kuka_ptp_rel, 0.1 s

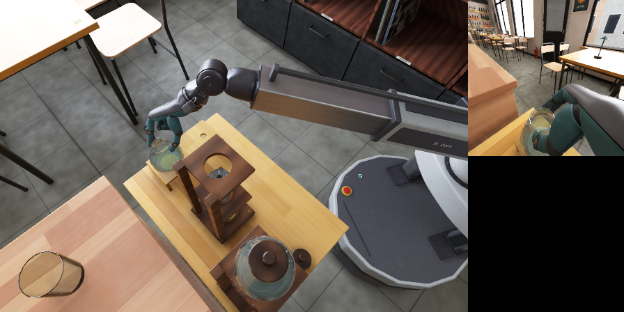R joints 24 101 294 23 -57 18, 909 -266 153, 32 47 -82, 82 -57 -1, 44, tips 16 19 122, 23 79 124, 6 76 123, -8 30 73, -17 30 63. Torso joints 384. Base. Camera 817 157 789, -11 -46 -88, -96 27 -2

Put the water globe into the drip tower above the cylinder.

PTP_REL {A1 -0.03, A2 0.54, A3 1.8, A4 -0.16, A5 -0.49, A6 0.28}
GRIP(28.9)
SET_ring({ring_x 0.1, ring_y -0.4, ring_z -1.2})
